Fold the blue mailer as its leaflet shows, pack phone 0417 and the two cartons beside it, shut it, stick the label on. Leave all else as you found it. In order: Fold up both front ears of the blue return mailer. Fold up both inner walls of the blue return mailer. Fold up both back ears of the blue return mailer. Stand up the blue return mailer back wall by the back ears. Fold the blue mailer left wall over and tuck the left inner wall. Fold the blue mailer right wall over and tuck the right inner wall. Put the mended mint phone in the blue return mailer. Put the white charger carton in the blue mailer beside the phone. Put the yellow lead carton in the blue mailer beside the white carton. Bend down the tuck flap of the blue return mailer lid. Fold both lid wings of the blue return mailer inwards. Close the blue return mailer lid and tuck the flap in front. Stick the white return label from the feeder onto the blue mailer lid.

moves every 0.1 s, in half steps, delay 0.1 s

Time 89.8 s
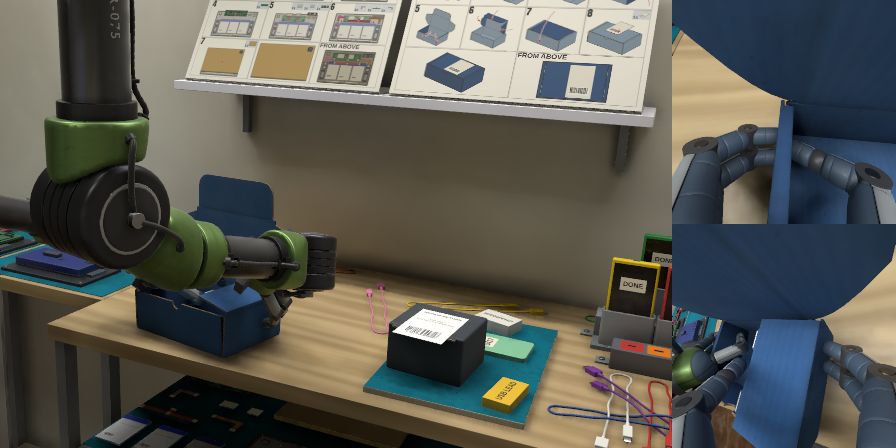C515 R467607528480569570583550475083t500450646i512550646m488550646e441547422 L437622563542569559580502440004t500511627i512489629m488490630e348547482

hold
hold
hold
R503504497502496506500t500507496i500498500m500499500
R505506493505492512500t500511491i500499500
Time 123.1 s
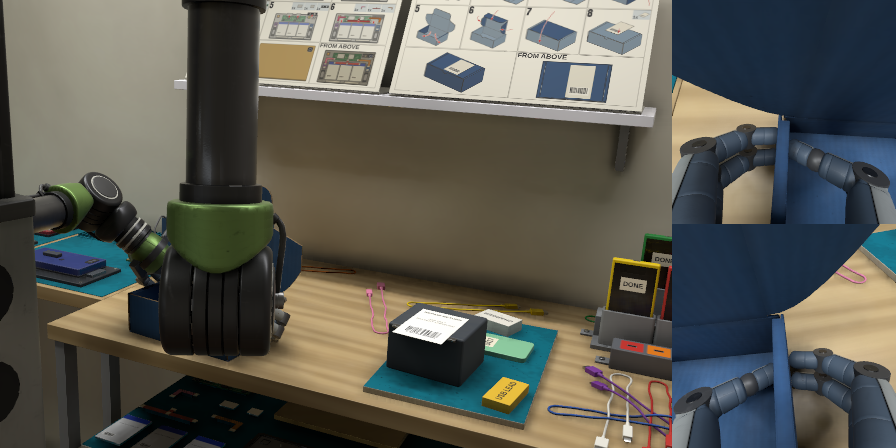C515 R474622533538568562585500448009t500487628i512513630m488514629e473563405 L432618560527581552585506448004t500510628i512488629m488489630e371560460

R504528499t500498500
Rt500498501i500501501m500500501
Rt500498501
Rt500498501m500501501
hold
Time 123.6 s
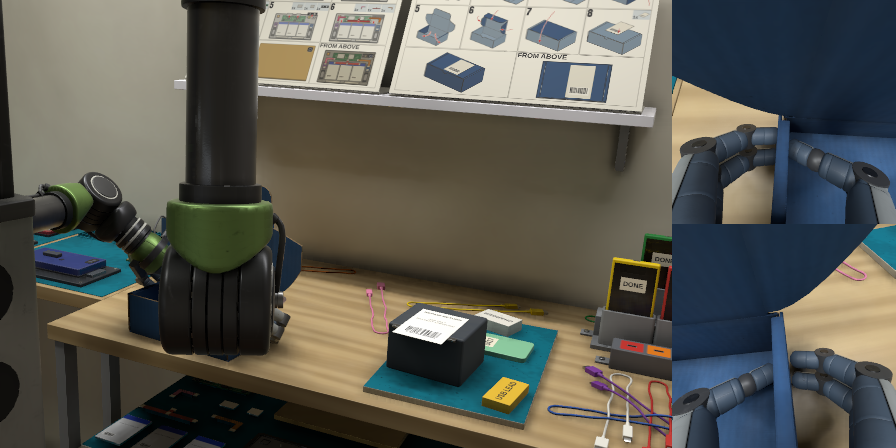C515 R474622532538569561585500447012t500485629i512514630m488514630e472563406 L432618559527581552585506448004t500510628i512488629m488489630e371560460

hold
R503526500509500492500t500491500i500509500m500508500 Lt500494497i500505497m500505498
Rt500487500i500513500m500513500 Lt500500499i500501500m500501500
Ri500512500 Lt500502500i500499500m500499500
Lt500503500i500497500m500497500
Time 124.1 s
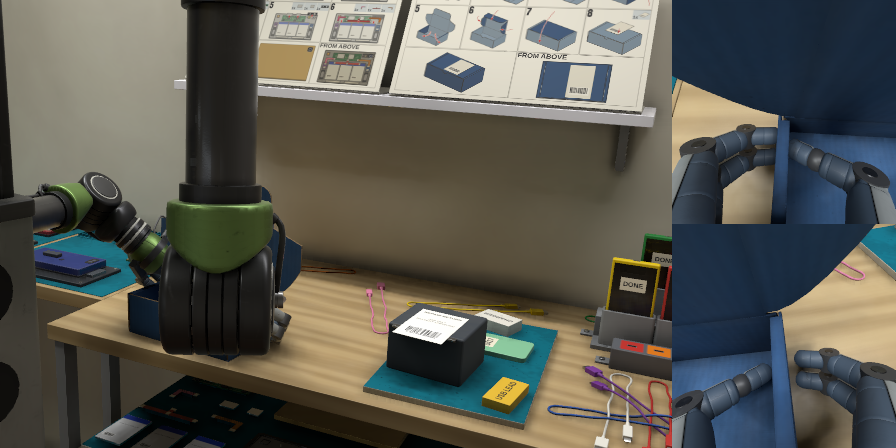C515 R474622532539569561585499447026t500478629i512521630m488521630e473563406 L432618559527581552585506448005t500511629i512488630m488489630e371560460

Lt500503500i500496500m500496500
Lt500507500i500493500m500493500
hold
Li500498500m500496500
hold
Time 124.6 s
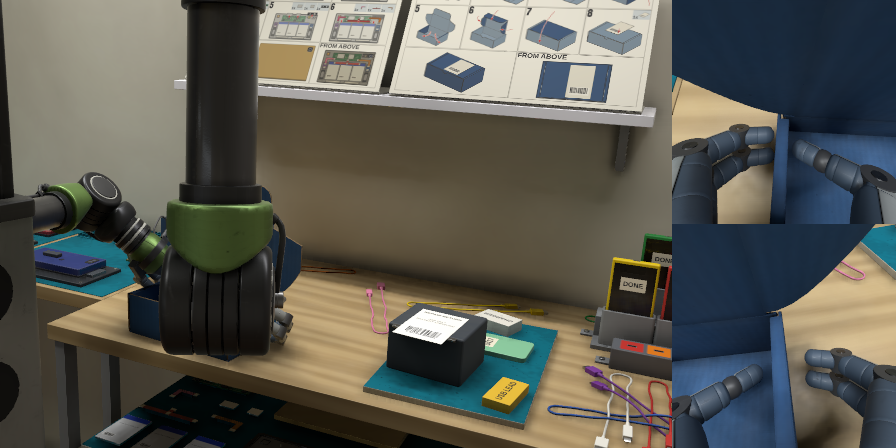C515 R474622532539570561585499447040t500471629i512528631m488528630e473563406 L432618559527581552585506448019t500518629i512481630m488482631e371560460

hold
R503516500 Lt500501501
R503502500506498495500
R500478497502498499500 L503498503
R501446494497496505500 L501494502
R497418484488496510500 L499482498501496502500
